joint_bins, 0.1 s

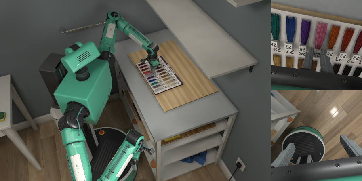R joints 47 51 -42 132 77 -116 67, 425 -254 104, 1 -1 -100, -1 -100 1, 110. L joints 51 107 -71 128 88 -70 -117, 324 515 53, -1 -2 -100, -63 77 -1, 17. Torso joints 547. Base. Camera 689 -875 1389, -24 64 -73, 96 28 -7

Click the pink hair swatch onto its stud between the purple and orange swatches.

128 128 128 128 128 128 128 255 127 127 127 127 127 129 128 1 128 128 128 128
